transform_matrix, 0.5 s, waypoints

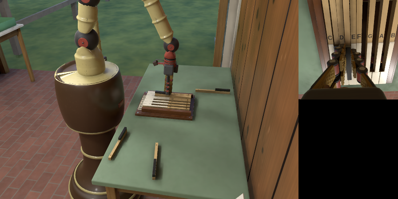R 457 107 902, -6 -1 -100, 16 -99 0, 10. Base. Camera 832 -1145 1640, -31 80 -52, 94 35 -3
matrix: 0.986 0.156 -0.059 0.457 0.155 -0.988 -0.013 0.107 -0.061 0.004 -0.998 0.902; gripper: 0.010
base: 0.000 0.000 0.000

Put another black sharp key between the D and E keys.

matrix: 0.988 0.155 -0.007 0.453 0.155 -0.988 -0.002 0.106 -0.008 0.001 -1.000 0.887; gripper: 0.000
